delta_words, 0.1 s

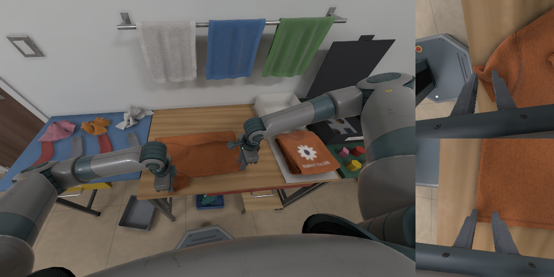R 167 649 343, 0 100 1, -12 -1 99, 29. L -163 641 233, 0 100 0, -12 0 99, 29. Base. Camera 685, 0 79 61, 100 0 0

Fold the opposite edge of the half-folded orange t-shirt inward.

R down 10 tipaway 0 L down 16 tipaway 0 B500500500
